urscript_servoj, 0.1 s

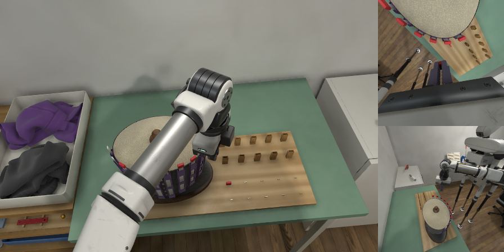R joints -86 107 76 120 67 90 80, 613 139 288, 3 -4 -100, 89 -45 5, 6. Torso joints 682. Base. Camera 258 189 868, 61 0 -79, -7 -100 -6
servoj([-1.4989, 1.8728, 1.3205, 2.0935, 1.1700, 1.5731, 1.3957])
rq_move(240)
set_torso([0.682])
set_base([0.000, 0.000, 0.0000])

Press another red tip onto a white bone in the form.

servoj([-1.5369, 1.8376, 1.3048, 1.9720, 1.1871, 1.6452, 1.6466])
rq_move(254)
